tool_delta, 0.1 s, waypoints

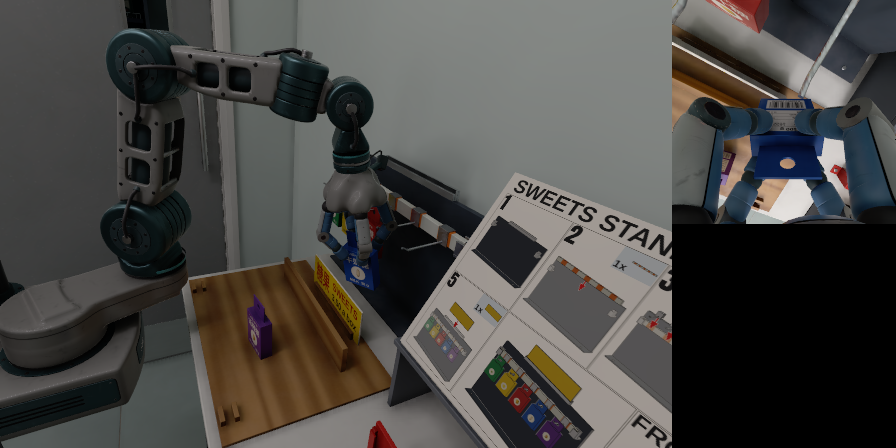R 65 334 602, 16 98 7, 17 4 -98, 36, tips 0 -27 156, 27 0 156, 0 28 156, -27 0 157. Base. Camera 1400, 3 43 90, 100 -7 0

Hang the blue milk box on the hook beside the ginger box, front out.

R506490497499497521486t500506498i491500496m500492497r510500496 B500500500
